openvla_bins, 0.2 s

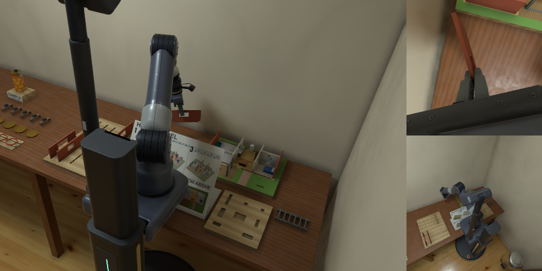R -108 -115 1709, 19 79 59, 12 58 -81, 5. Base. Camera 1062, 8 -81 -57

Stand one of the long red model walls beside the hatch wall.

165 131 127 128 146 141 1 128 128 128
